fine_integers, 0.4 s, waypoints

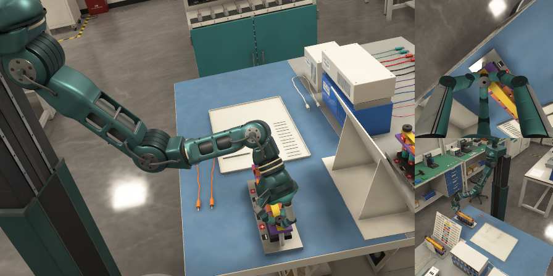R 588 -36 119, 0 1 -100, -58 81 1, 21, tips 0 -18 152, 17 10 152, -17 10 152. Base. Camera 644 -725 880, -23 79 -57, 97 16 -18
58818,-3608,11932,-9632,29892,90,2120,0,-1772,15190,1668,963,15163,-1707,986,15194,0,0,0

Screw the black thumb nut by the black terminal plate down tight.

58828,-3582,11993,1735,31402,-18,549,0,587,13723,-1461,-854,12845,1517,-828,12775,8,-1,2
